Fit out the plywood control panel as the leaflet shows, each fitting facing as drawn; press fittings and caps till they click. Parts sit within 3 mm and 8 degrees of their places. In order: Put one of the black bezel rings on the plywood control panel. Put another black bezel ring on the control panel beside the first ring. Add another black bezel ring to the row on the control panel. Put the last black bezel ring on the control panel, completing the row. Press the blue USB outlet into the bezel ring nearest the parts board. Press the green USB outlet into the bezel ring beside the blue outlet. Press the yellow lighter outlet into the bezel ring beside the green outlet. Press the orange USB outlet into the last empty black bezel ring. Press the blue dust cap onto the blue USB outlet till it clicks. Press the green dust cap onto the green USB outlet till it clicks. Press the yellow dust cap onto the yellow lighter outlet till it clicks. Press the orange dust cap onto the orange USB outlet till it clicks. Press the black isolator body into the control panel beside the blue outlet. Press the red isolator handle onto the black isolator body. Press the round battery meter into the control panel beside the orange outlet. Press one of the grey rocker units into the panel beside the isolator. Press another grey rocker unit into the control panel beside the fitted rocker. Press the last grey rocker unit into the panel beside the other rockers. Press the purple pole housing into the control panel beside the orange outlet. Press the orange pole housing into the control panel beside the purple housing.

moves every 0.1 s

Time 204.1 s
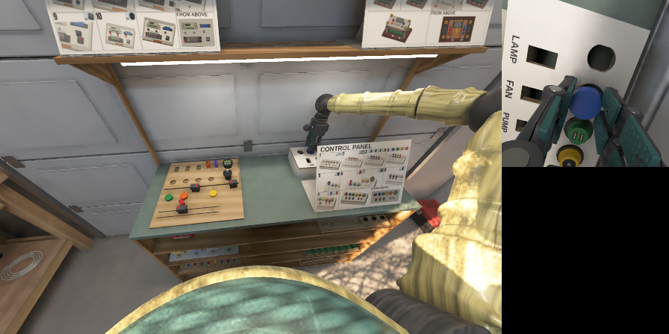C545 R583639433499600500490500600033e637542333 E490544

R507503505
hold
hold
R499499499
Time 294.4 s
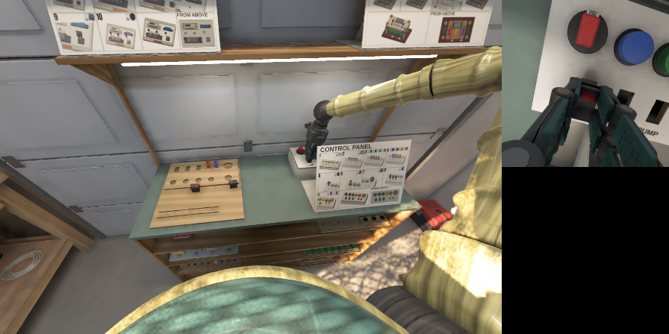C545 R576639416500600500599500510021e627517328 E490544

R499506499
R499506500
R499505500
R499505499
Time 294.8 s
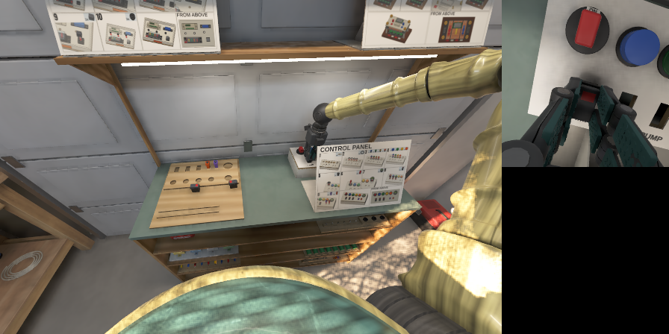C545 R576642416500600500599500510021e627518330 E490544

R499505499
R499505500
R499505500
R499505499
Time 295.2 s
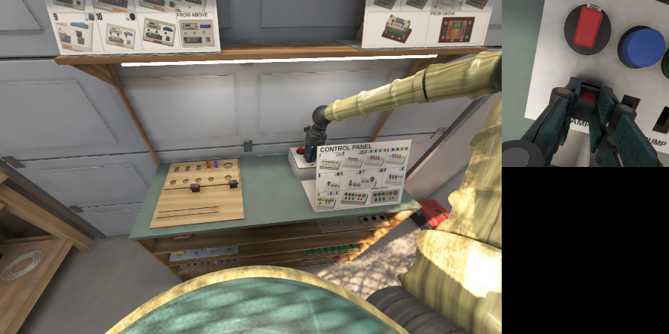C545 R576644416500600500599500510021e626519331 E490544

R499505499e503505501
R499505499
R499507500
R499509500
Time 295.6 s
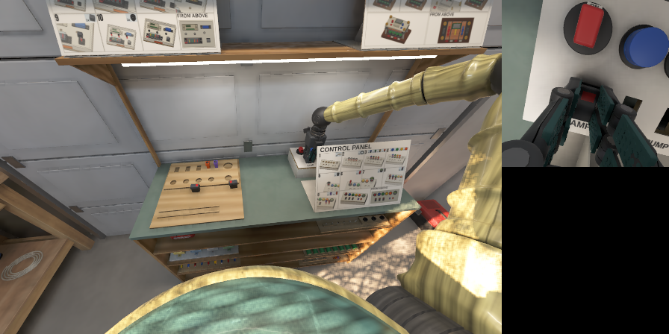C544 R576646416500600500599500510021e627520332 E490544

R499511500
R499513499
R499516499
R499501500
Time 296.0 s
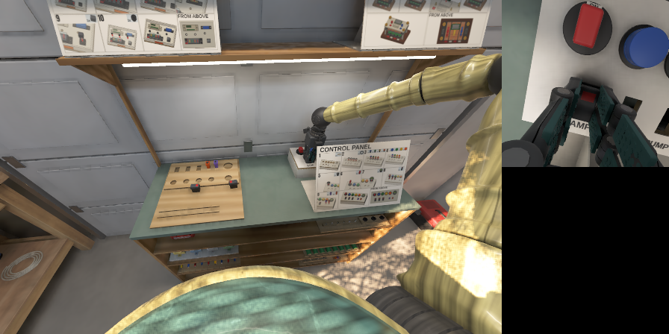C544 R576646417501600500599499510021e626520332 E490544

hold
hold
R499501500
hold
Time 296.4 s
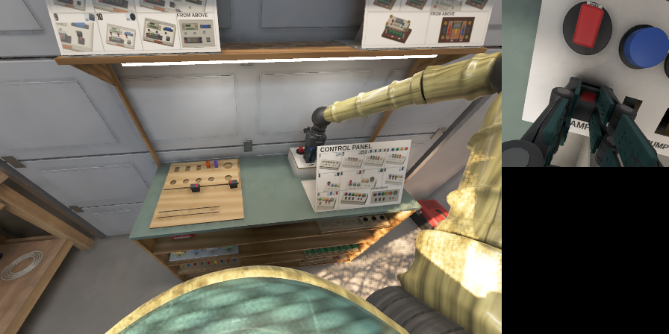C545 R576646416500600500599500510021e626519331 E490544

hold
R500500500500500500500
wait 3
R499500500500500500512
hold
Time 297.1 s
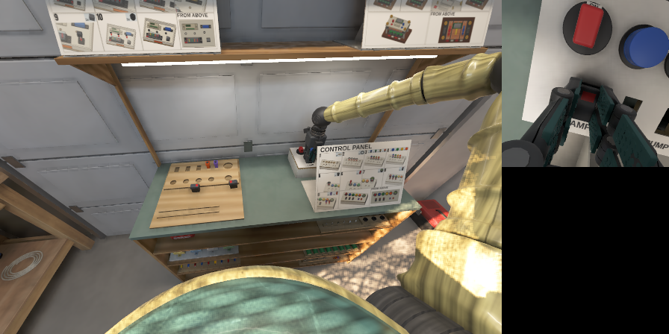C545 R576646416500600500599500510023e626519331 E490544

hold
hold
R500496500
R499489499
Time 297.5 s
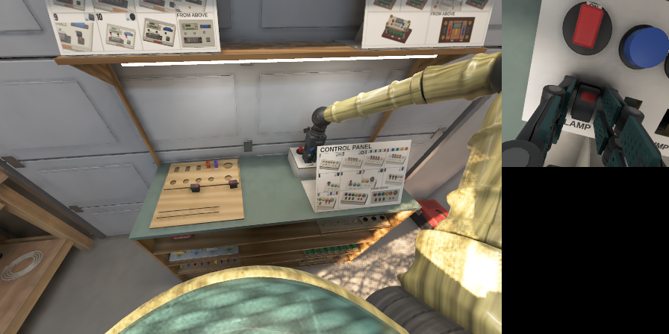C545 R576645416500600500599500510033e626519331 E490544

R494485499500501500500
R482486500500504500500
R468490501500507500500e481490508
R454493501500512500500e471489514
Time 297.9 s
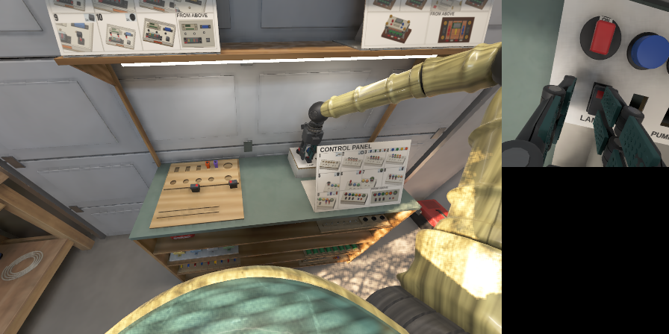C545 R569640416500600500600500505033e622515332 E490544

R447496499500516500500e463486517
R445498496500517500500e458485518
R445500494500517500504e457486516
R445500492500517501500e457487514
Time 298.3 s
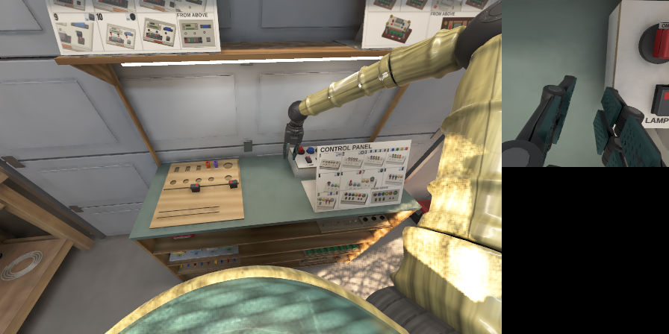C545 R546639415501600500598499480034e604509339 E490544

R445501491500517501500e456487512
R446501489500517500500e454488511
R446502488500517500500e453489509
R446502487500517501500e453489507
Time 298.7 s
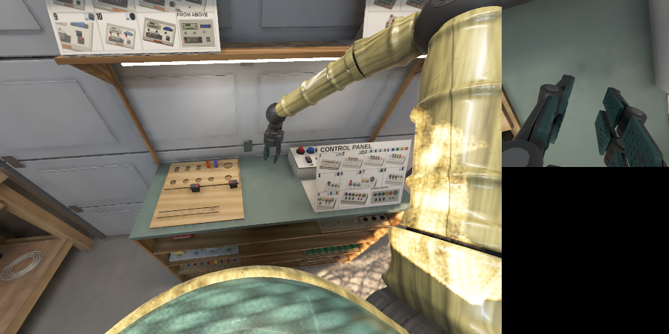C545 R523640411501600500589499455037e584503344 E490544

R446502486500516501500e452490506
R447502485500516500500e451492504
R447503484500517500500e450493502
R447504484500517501500e450494500
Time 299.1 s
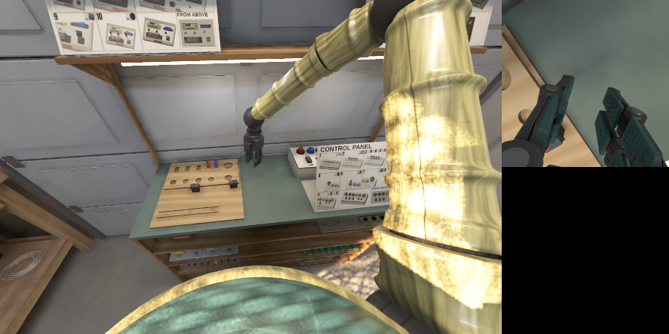C545 R499641405501600500575500434037e562499346 E490544

R448504484500517501500e450495499
R448504483500517500500e450497497
R448504482500517500500e450498495
R448504482500517500500e450499493
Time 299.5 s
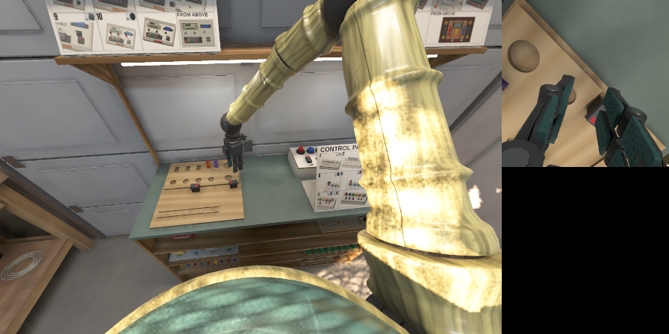C545 R477643398501600500556500417037e540497345 E490544

R448504482500517501500
R449506481500517501500
R449506481500516500500e451503489
R449507480500516500500e453505488
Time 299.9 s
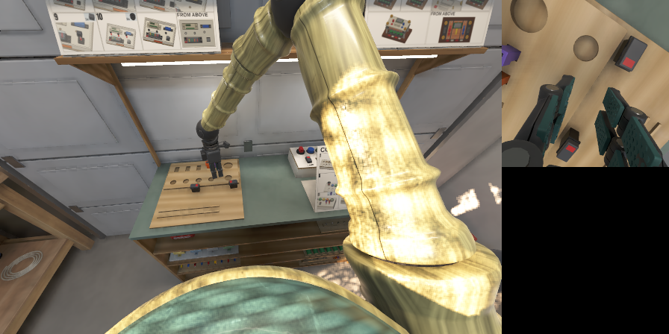C545 R454645391501600500533500406037e517498341 E490544

R450508480500517501500e454507486
R454509481500516501500e457508486
R460509484500514500500e463509488
R472509488500510500500
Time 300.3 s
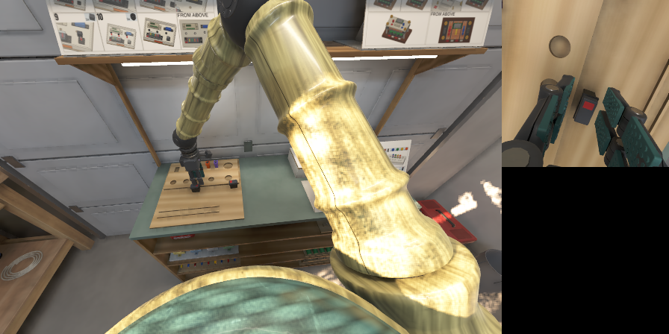C545 R434649383501600500510500401037e498502335 E490544

R484508493500506501500
R494504497
hold
R500500500500500500500
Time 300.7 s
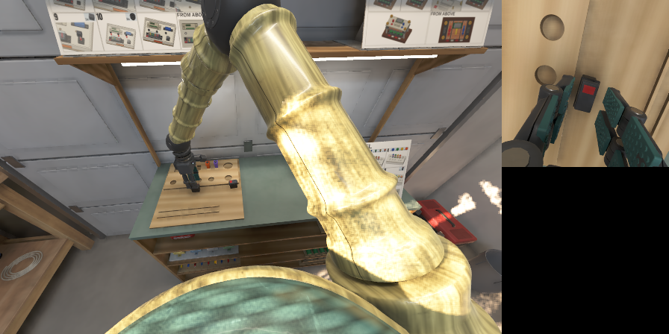C545 R430651381500600500505500400037e494503334 E490544

hold
R500502500
R501508500500499500500
R500512499
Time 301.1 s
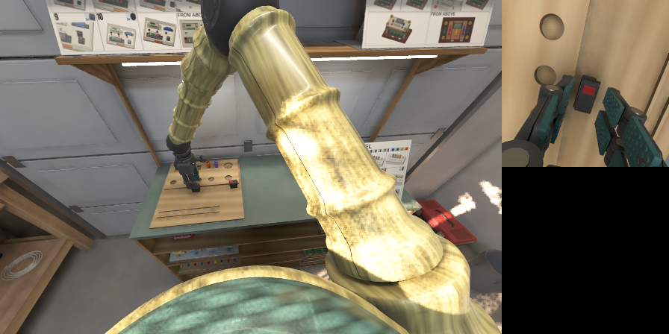C545 R430652381500600500505500400037e493504334 E490544

R500512499
R500508500
hold
hold
